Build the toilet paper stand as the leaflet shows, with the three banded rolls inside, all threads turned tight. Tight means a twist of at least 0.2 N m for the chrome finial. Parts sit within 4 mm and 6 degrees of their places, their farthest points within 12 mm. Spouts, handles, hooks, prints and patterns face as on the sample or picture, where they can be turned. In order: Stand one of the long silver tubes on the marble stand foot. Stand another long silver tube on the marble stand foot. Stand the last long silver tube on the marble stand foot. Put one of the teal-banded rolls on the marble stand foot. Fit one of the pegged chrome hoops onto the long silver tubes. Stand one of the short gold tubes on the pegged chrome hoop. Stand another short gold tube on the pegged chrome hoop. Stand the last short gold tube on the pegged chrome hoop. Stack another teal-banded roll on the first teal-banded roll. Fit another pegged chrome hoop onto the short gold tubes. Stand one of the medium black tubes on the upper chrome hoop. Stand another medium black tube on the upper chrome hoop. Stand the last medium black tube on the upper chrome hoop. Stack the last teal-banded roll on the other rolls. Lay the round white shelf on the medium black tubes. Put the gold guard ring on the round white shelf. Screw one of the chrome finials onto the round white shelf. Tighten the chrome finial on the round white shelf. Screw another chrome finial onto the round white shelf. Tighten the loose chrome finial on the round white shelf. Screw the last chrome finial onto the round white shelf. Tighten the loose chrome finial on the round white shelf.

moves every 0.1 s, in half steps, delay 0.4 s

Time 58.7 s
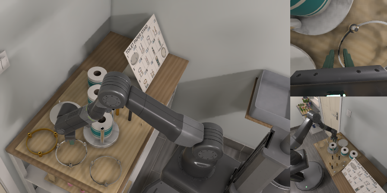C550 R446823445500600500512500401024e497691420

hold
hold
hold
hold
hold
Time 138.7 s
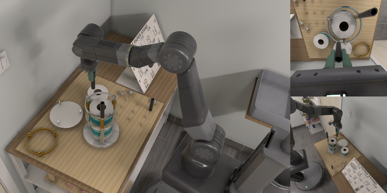C550 R470736473500600501464501407017e542646424

hold
hold
hold
R503500503
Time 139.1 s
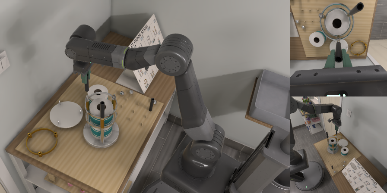C550 R464734467500600501464501407017e541647422

hold
hold
hold
R502510499
R500526500
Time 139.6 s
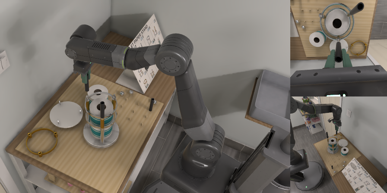C550 R464734467500600501464500407017e541647422

R500540500
R500546502
R502538500
R502526500
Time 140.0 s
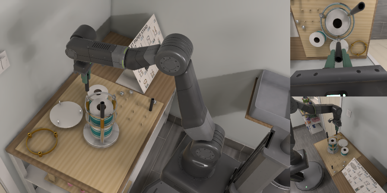C550 R464734468500600501464500407017e540647423

R502522499
R502522499
R502524500
R502526500
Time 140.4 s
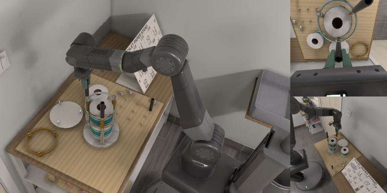C550 R464744468500600500464500407017e537649424

R504520501
R504510499
R504502499
R504498501
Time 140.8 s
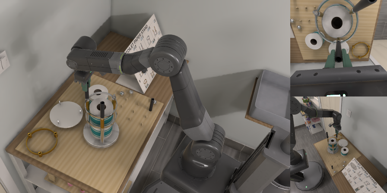C550 R464747468499600501464500407017e536650424

R504496501
hold
hold
R502496499500500500519
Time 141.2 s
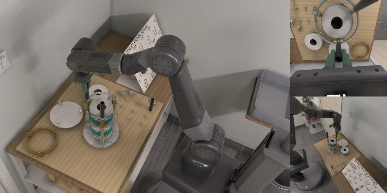C550 R464749468499600500464500407017e536650424

hold
hold
hold
hold
hold
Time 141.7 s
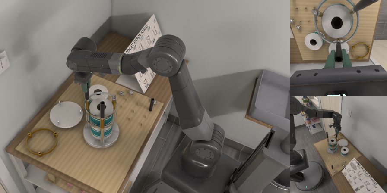C550 R464749468499600500464500407017e536650424

R502490500
R502474500
R504450499
R504426499
R512422503
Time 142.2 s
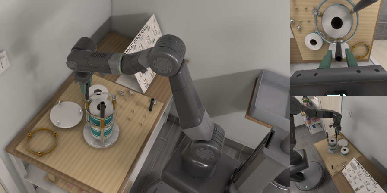C550 R464749468500600500464500407036e536650424

R526434510
R547468519
R567510529
R580542534
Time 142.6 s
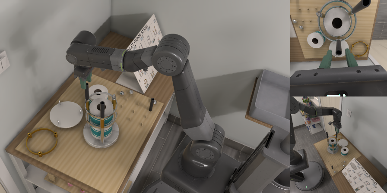C550 R464739468500600500464500407036e539648423

R582556534
R582560534
R582562534
R585562533
